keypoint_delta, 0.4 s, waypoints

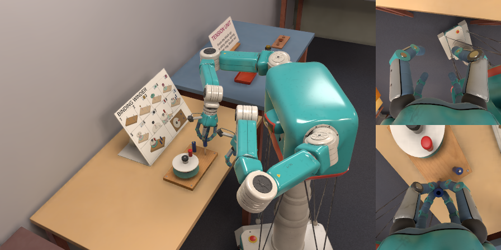R -5 1097 1274, -21 97 -15, 30 21 93, 14, tips 0 -12 123, 13 0 123, 0 15 123, -13 0 123. L 121 1007 1029, -8 100 3, -36 -5 93, 69, tips 0 41 123, 41 0 123, 0 -41 123, -41 0 123. Base. Camera 1216, -4 62 78, 100 7 0

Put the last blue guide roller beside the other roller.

R501505500501503512494498488t500506497i490500495m500489495r511500495 L500500500499500504502500496t500500500m500500500r500500500 B500500499
